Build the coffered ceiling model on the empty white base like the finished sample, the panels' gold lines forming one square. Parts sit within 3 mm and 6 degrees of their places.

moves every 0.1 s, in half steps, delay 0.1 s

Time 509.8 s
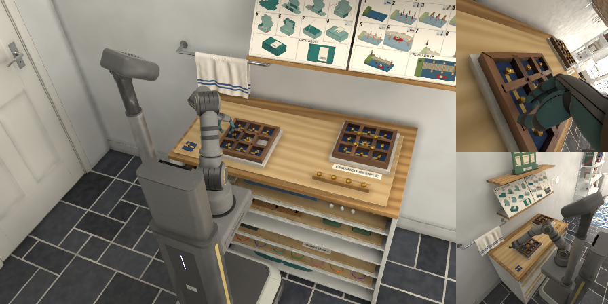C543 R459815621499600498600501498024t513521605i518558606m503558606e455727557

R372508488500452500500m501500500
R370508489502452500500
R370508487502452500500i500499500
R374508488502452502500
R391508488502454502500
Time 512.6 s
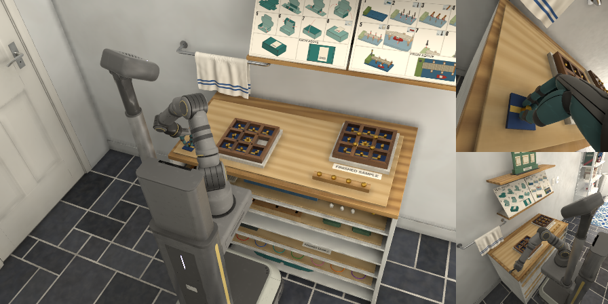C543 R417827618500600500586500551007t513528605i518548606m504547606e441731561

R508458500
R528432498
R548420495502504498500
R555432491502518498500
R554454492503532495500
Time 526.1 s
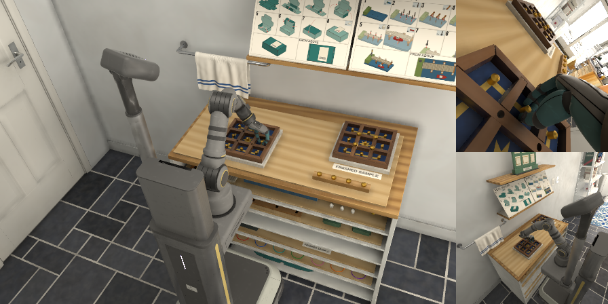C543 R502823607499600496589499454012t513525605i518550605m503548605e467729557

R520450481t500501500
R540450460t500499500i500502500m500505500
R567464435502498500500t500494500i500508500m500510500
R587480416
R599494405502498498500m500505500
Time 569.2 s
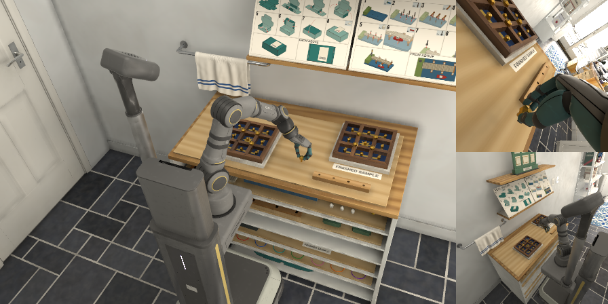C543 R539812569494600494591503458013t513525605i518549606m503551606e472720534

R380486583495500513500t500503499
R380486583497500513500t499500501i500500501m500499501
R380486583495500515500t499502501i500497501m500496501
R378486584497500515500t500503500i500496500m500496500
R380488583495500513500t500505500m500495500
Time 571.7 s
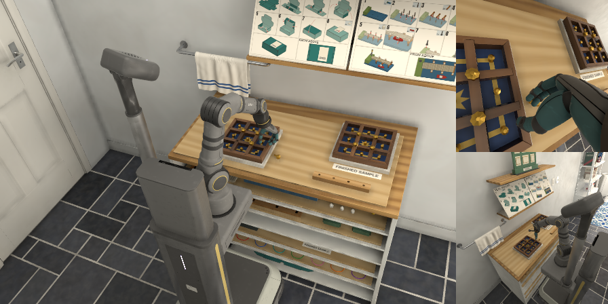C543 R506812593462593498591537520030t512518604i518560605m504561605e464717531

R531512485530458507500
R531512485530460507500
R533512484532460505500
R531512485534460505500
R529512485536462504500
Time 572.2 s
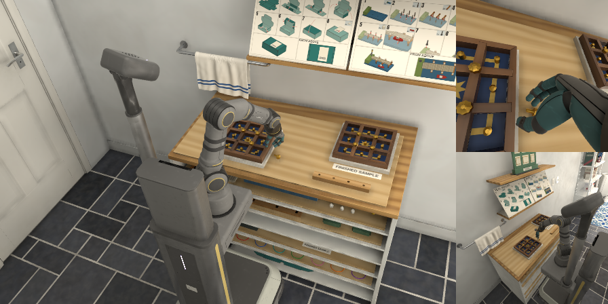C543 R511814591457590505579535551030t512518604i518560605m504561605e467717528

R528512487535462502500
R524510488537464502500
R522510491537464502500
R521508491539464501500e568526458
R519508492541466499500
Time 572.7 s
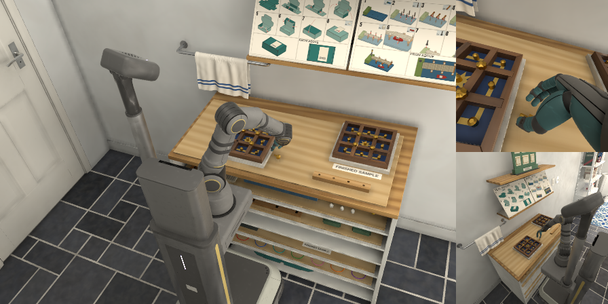C543 R516817588452587516563521575030t512518604i518560605m504561605e477719524

R518508490539468499500
R522510489536474498500
R526520488524482499500
R531528485514490499500
R524526488
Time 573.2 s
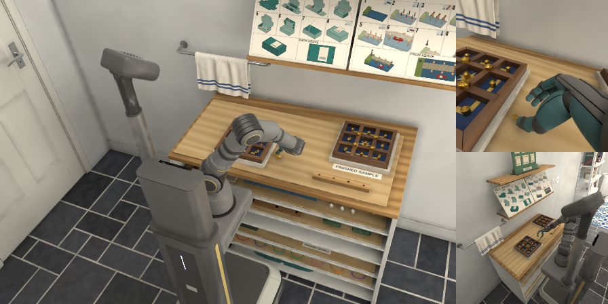C543 R520819587449582526547501588030t512518604i518560605m504561605e489726515

hold
hold
R502502500
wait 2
R500502500505504503500
R499504496511508504500
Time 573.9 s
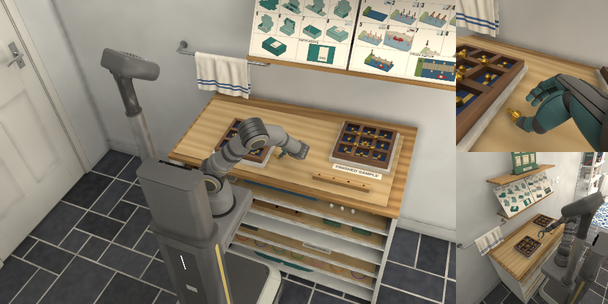C543 R522822585449582527546500589030t512518604i518560605m504561605e494729514

R496508493520516508500
R496510491528522508500
R495512489533528511500
R495512489535530510500
R496512491533528511500
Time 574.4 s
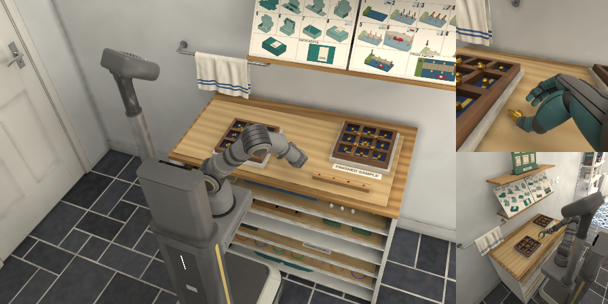C543 R522823584449575542555491583030t512518604i518560605m504561605e496733507

R495510495527522508500
R492514502518516506500
R488520509
R485524514
R486524518
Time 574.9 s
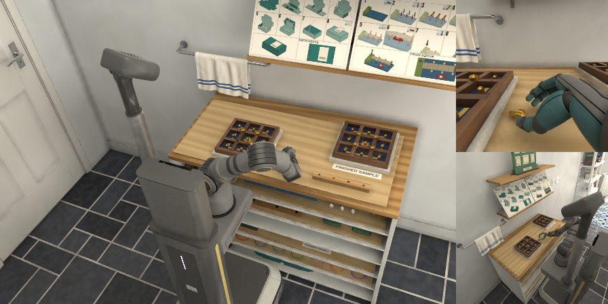C543 R520825584453564561567481571030t512518604i518560605m504561605e500741496

R489518515
hold
hold
Rt500503500i500498500m500498500
Rt500505500i500495500m500495500
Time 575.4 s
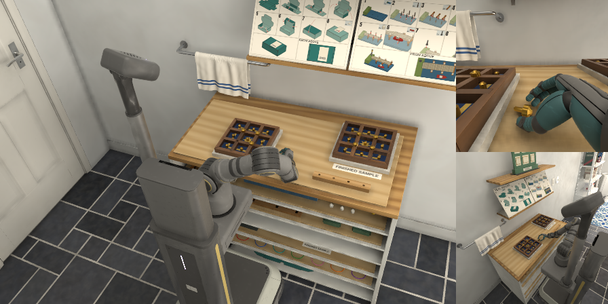C543 R519828586453563562568481571030t512518604i518560605m504561605e502744496

hold
Rt500504500i500495500m500495500
Rt500503500i500495500m500495500
Rt500503500i500495500m500495500
Rt500499500i500495500m500495500
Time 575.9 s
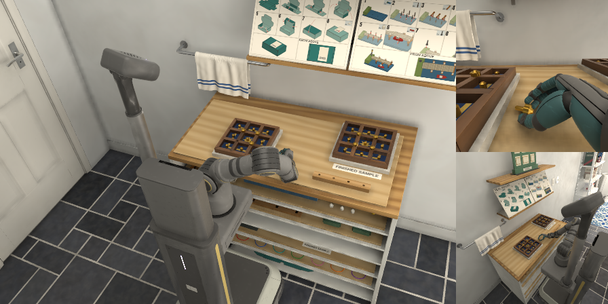C543 R518829587453563562568481571018t513524604i518554605m504554605e502744496

Rt500502499i499498499m500500499
Rt501506499i499498499m500500499
hold
Ri500497499m500498500
Rt500505499
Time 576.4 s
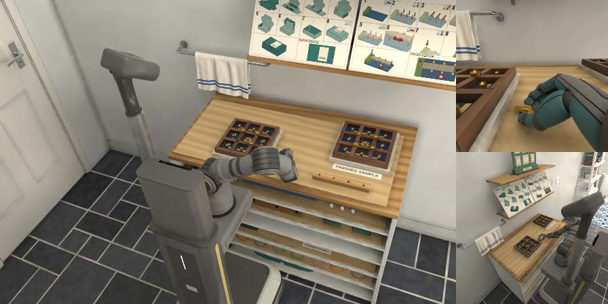C543 R518829587453563562568481571016t513524604i518552605m504553605e502744496

hold
hold
R500490500
R500482500
R500474502
R500468502
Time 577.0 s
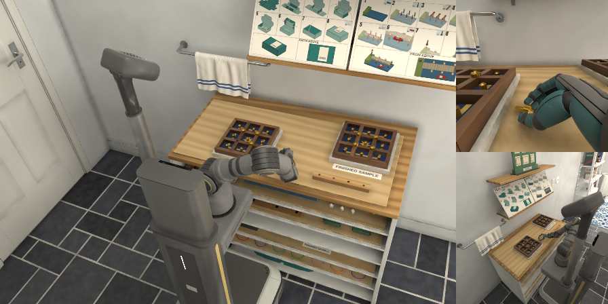C543 R519828586453563562568481571016t513524604i518552605m503553605e502743496

R500458502
R499448504
R492442518495500497500
R483444533488502492500
R475454545476502485500
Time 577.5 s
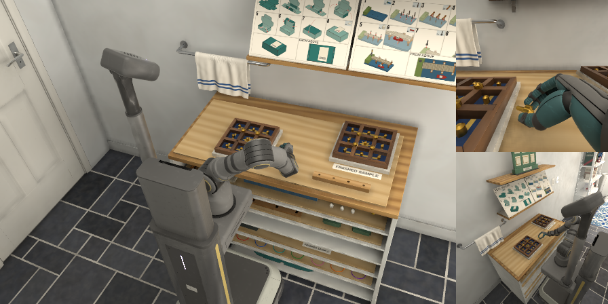C543 R518819587453564561568481571015t513525604i518551605m503553605e496736498

R474468547464504479500
R473478551460504476500e430438563
R469482554457504475500e429446568
R468482559455506473500e430454569
R466484559455504473500e431460573
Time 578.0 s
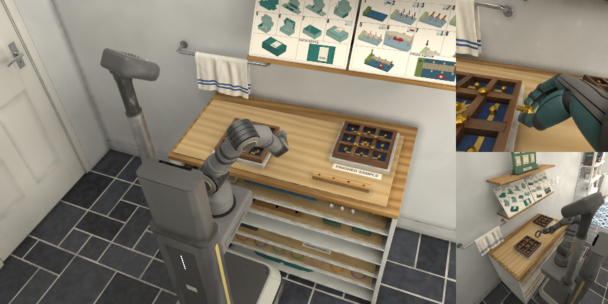C543 R514813596464581547568488573015t513525604i518551605m503553605e484724509

R469488552462504476500e434468571
R475490543471504480500e437476566
R481492535476504483500e438482561
R482492531478502486500
R483490526480502486500
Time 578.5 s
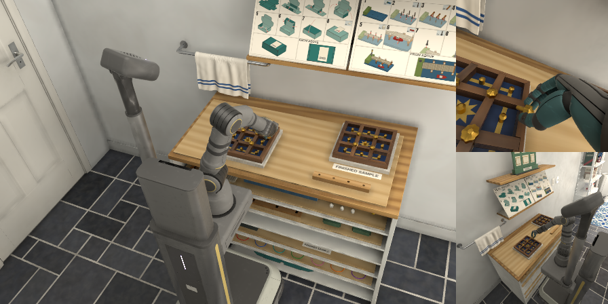C543 R508812604478594525568497573015t513525604i518551605m503553605e472717522

R481488525483502488500
R481488523483502488500
R481490523483502488500
R478494521478502486500
R473492525471504482500
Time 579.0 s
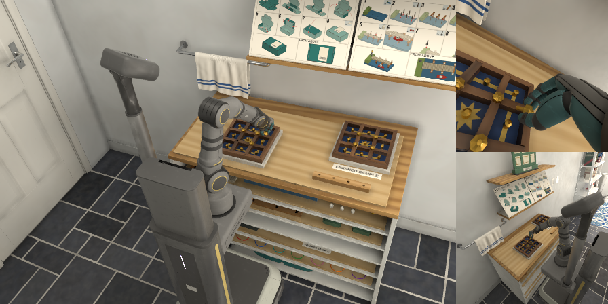C543 R506810608485598514569500573015t513525604i518551605m503553605e462716530

R459492528464504476500
R437486531458504471500
R414484526457504467500t499505499m500497499
R396484512457504467500
R388490497460502468500
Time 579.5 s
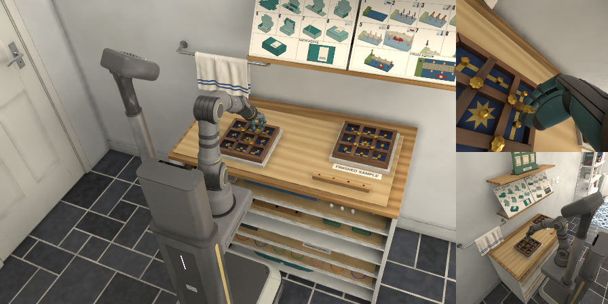C543 R496809613500599490570507571015t513525604i518551605m503553605e457717536

R396502487463502472500
R412514483470502478500
R437532486480502486500
R460540489
R480534494495500497500
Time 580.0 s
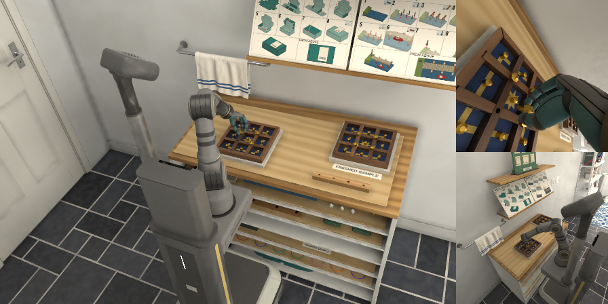C543 R478809611517593467573510567015t512525604i518551605m503553605e452718541

hold
R498508498
hold
hold
hold
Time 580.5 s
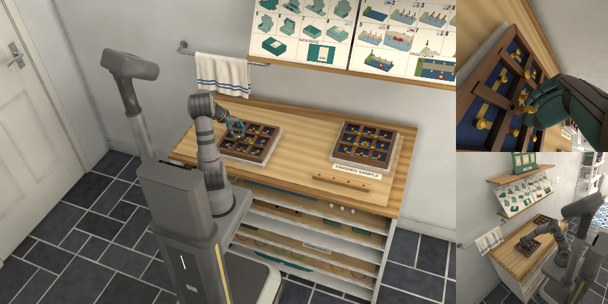C543 R475814610519592465573510567015t512525604i518551605m503553605e451719544

hold
hold
R504498499
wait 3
R500504502493500495500
R499506504488500491500
R497510507483498488500
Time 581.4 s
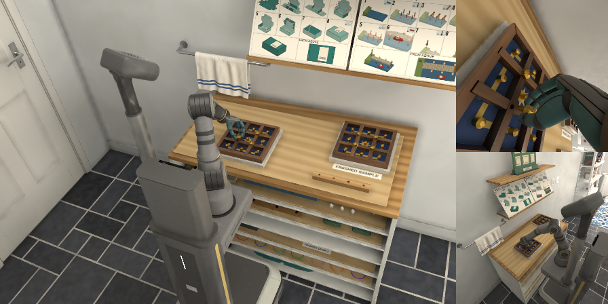C543 R475814610519592465573511567015t512525604i518551605m503553605e451720544

R497510505482498486500
R499510504487498489500
R500508502
R502506500
R502504500
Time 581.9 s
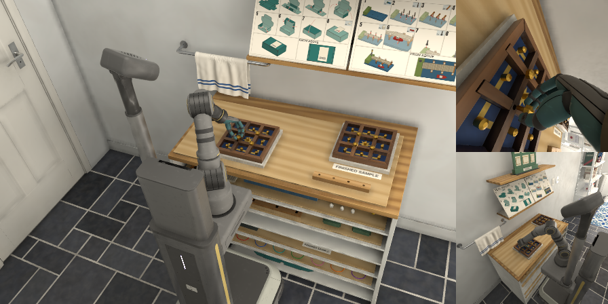C543 R475816610526586456574511567015t512525604i518551605m503553605e449722550

R502504500
R504502499
R504502499t501506498i500499500m500496498
hold
R500502500496500491500
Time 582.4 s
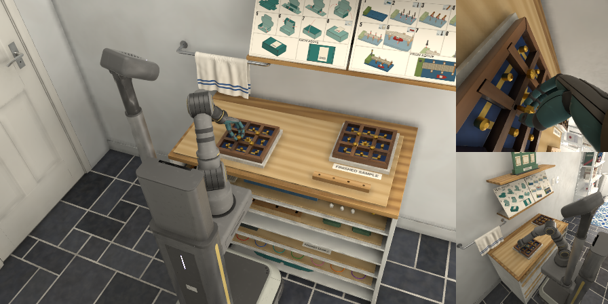C543 R475816610527586456574511567014t512525604i518550605m503553605e449723550

R498504502492500483500t501504499m501497499
R495506503488500476500t500503500
R493506504487500472500i500499500m500498500
R493508504485500471500
R493508504487500470500t501504499
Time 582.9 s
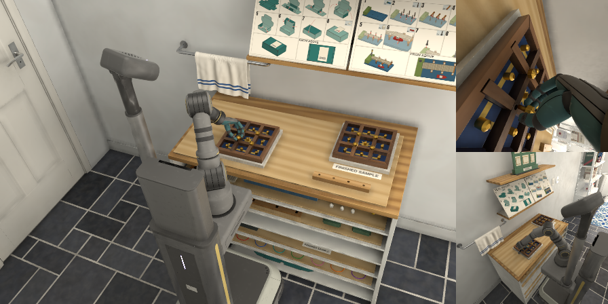C543 R475817610535580452575507566014t512525604i518550605m503553605e447725554

R493510504485500471500t501505499i500498500m500496499
R493508504487500472500
R495508503491500479500t500503499
R498506502t500502499
hold
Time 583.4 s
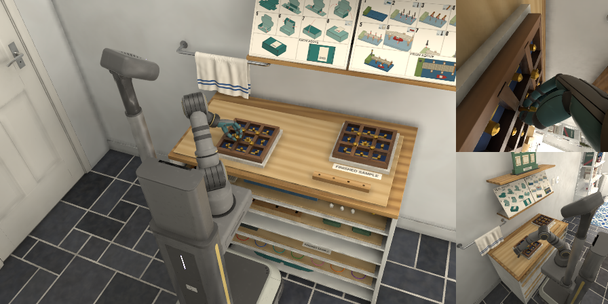C543 R473818611548568445575499566010t513528604i518548605m503552605e442731561

hold
hold
R500500498
R497500497t500501500m500499500
Rt500499500m500501500
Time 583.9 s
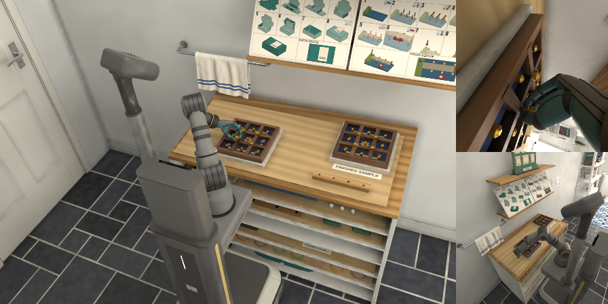C543 R473818611551566445575497566009t513528603i518547605m503551605e442732562

Rt500498500i500502500m500502500
Rt500497500i500503500m500502500
R502500500i500503500m500502500
Rt500498500
Ri500502500
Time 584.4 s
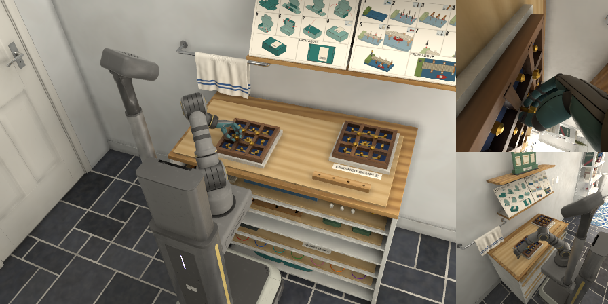C543 R473818611551566445575497566014t514525604i518549605m503554606e441732562

hold
hold
Ri500501501
Rt500498500i500504501m500503500
R504500501t500494501i500511501m500506500
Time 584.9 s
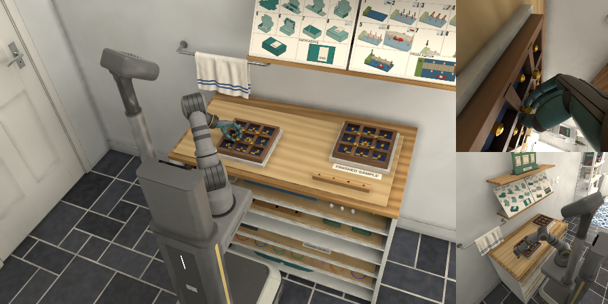C543 R473818611551566445575497566016t514524604i518551605m503555606e441732562

R507500503t499494501i500513500
R507500505t499496501i500511500
R507500505t500499500i500505499
Ri500498500
Ri500496500
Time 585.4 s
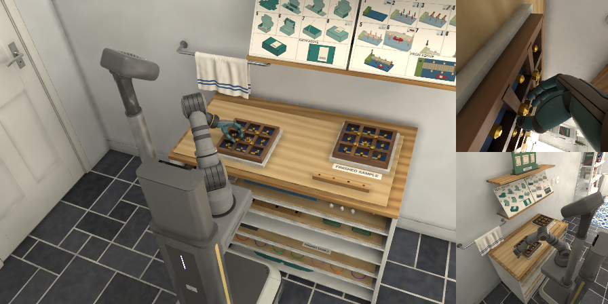C543 R474818611551566445575497566032t513518605i518564605m503561606e442732562

R502498502m501500499
hold
hold
hold
hold
R500488498
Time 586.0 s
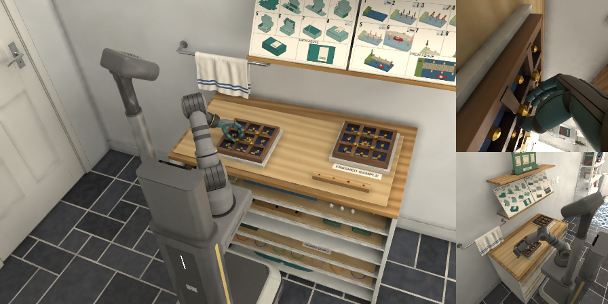C543 R474818612551566445575497566029t513519604i518561605m504561605e442732562

R497478495
R497472495507504505500
R499474494514506509500
R503480497524510515500
R505486497531514518500
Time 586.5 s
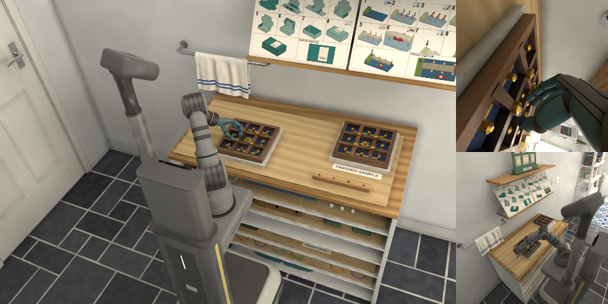C543 R473815611549569446576497565029t513519604i518561605m504561605e442730560

R507488496536516521500
R505488497538518522500
R507488496540518524500
R507488496540518524500
R507490496540516524500
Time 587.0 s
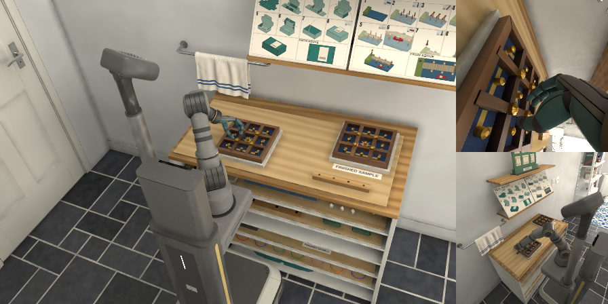C543 R473813611534585460583493556029t513519604i518561605m504561605e446724553

R505490497540516524500
R507490494540516522500
R507490494540518522500
R505492495538516522500
R505492495536516521500
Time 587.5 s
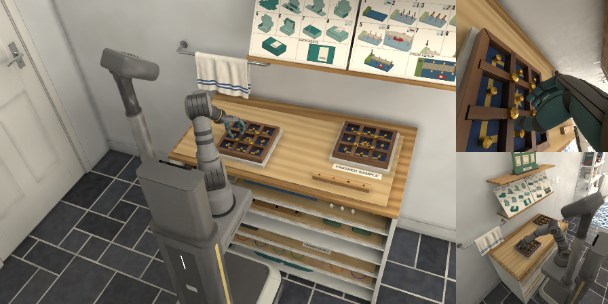C543 R474812611517597482590493544029t513519604i518561605m504561605e449719543

R505494497529512518500
R505494497524510513500
R504496499514506509500
hold
hold
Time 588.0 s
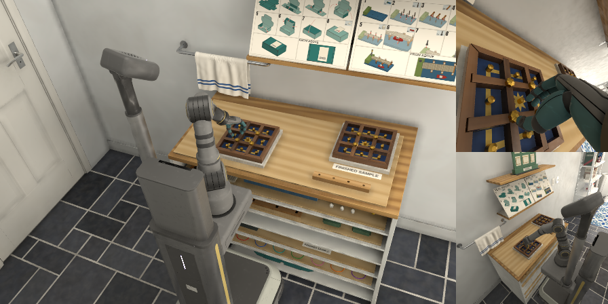C543 R474811611505600500594495535029t513519604i518561605m504561605e450717537

hold
R500504500500506500500
R502510500500512500500
R500516500500520500500
R502520500500526500500
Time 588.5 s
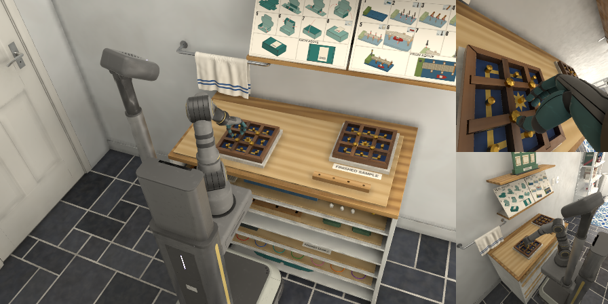C543 R474811611504600501595496531029t513519604i518561605m504561605e450717537

R502522500500528500500
R502524500500526500500
R502530500
R500534500500510500500
R502528500
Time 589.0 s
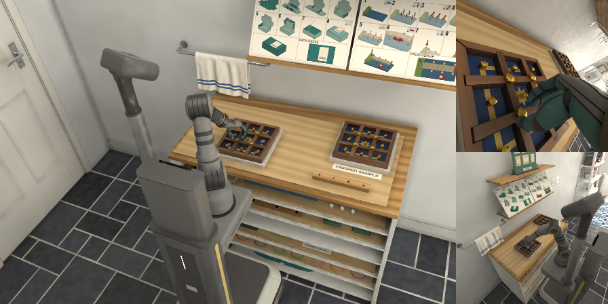C543 R474816611504600501599496516029t513519604i518561605m504561605e449719543

hold
hold
Rt500502500i500498500m500498500
Rt500504500i500496500m500496500
Ri500496500
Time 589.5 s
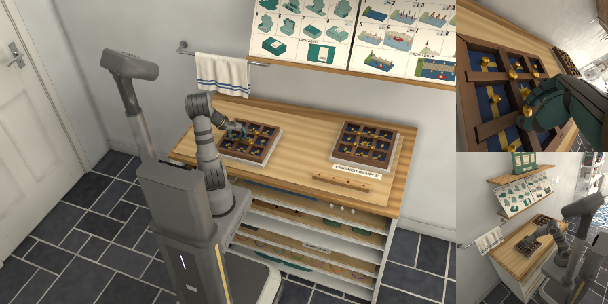C543 R474819611504600501599496515028t513519604i517559605m504560605e449720546

Rt500504500i500496500m500496500
Rt500504500i500496500m500496500
Rt500504500i500496500m500496500
Rt500505500i500496500m500496500
Rt500505500i500495500m500496500
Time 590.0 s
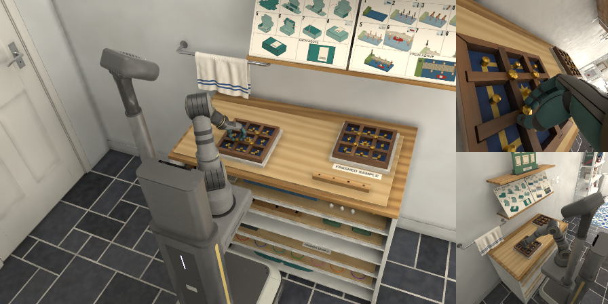C543 R474819611504600501599496515019t513522605i517553605m504553605e449720546

Rt500506500i500495500m500496500
Rt500502499i500499500m499500500
Rt500506498i500499499m500500499
hold
Rt500507499i500497499m500498500
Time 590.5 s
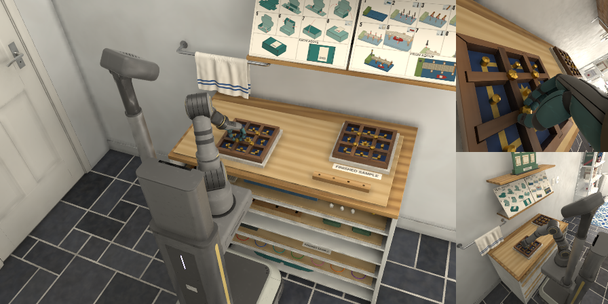C543 R474819611504600501599496515016t513523605i518551605m503552605e449720545

Rt500506499
hold
Rm500498499
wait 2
R502500500500498500500
R502498500500496500500
R502496500500492500500
R502496500500486500500
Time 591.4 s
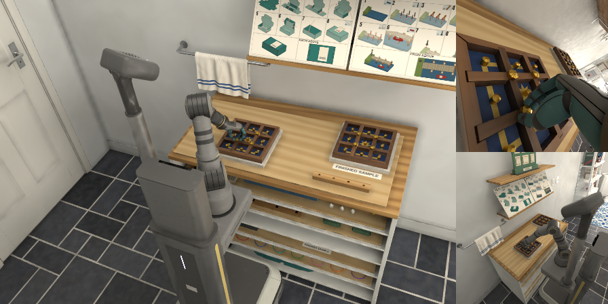C543 R474819611504600501599496515015t513524605i518551605m503551605e449720545

R500498500500482500500
R500498500500478500500
R500500502500478500500
R502500500500480500500
R502502500500484500500
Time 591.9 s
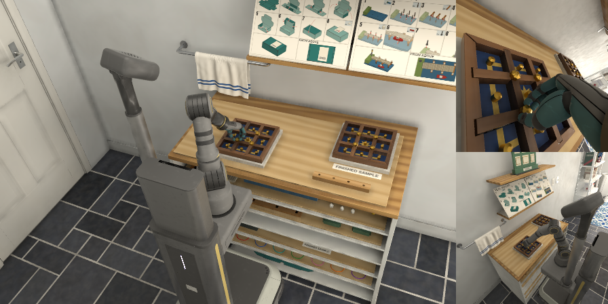C543 R474818611504600501597496525015t513524605i518551605m503552605e449719543

R502504500
hold
hold
hold
Rt500504499
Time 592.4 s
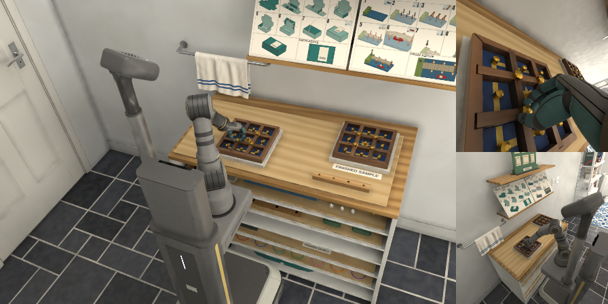C543 R474819611504600502594496533015t513524605i518551605m503552605e450719542

Rt500501500i500499500m500499500
R502500502t500499500i500501500m500501500
Rt500499500i500502500m500502500
Rt500498500i500502500m500502500
R502496500t500501500i500500499m500499500
R502480500t500498500i500503500m500503500
R502460500t500492500i500510500m500509500
R500444500t500491500i500511501m500510500
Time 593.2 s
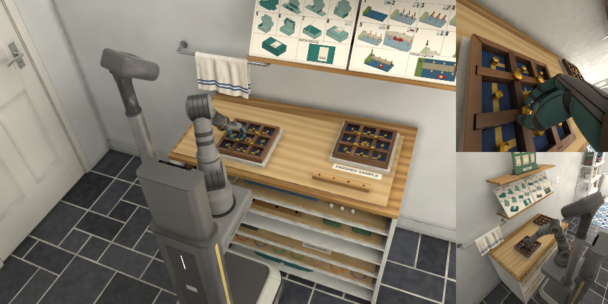C543 R474818611504600501594496533018t512522605i518552605m503553605e450719542

R500440500t500495500i500508500
R500454500
hold
hold
hold
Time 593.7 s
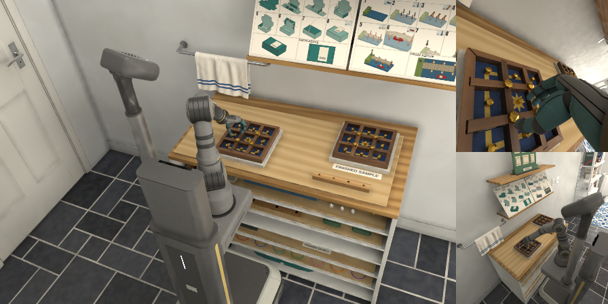C543 R474809611504600502594496533036t512515605i518564605m503563605e451717535

hold
hold
R502482500
R502462500
R502430500
R502408500t500498500i500502500m500502500
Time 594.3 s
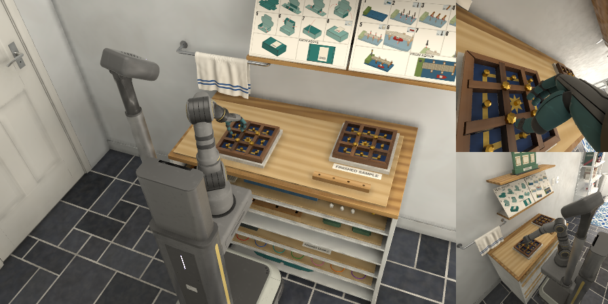C543 R474805611504600502594496533036t512515605i518564605m503563605e451716534

R502392500t500493500i500508500m500508500
R502388500t500487500i500513500m500513500
R502400500t500484500i500516500m500516500
R502420500t501483499i500514500m500517500
R500450500t501486498i500510499m501514499
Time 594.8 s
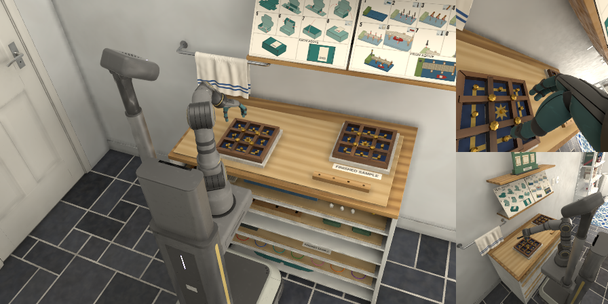C543 R474786611504600502594496533067t512500605i518580606m503579606e452715525

R500474500i500507499
Rm500503500
Rm500501500
hold
R502500502
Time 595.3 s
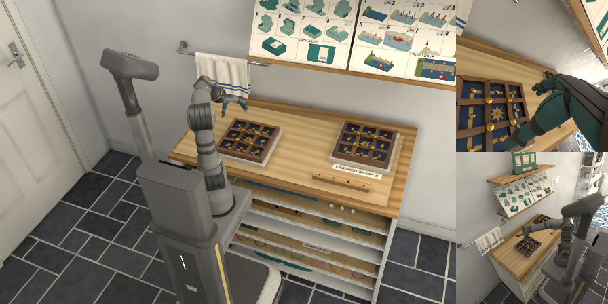C543 R474781611504600502594496533081t513489603i518589604m503590605e453715523

hold
hold
hold
R502500500
hold
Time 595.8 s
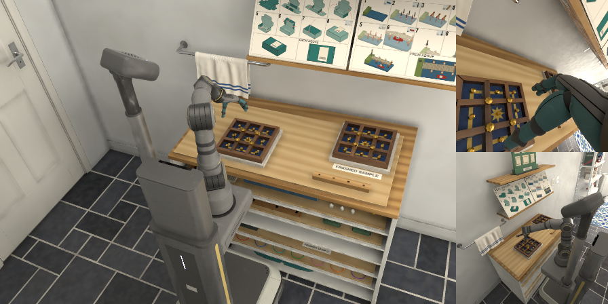C543 R474781611504600502594496533081t513489603i518589604m504590605e453715523

done
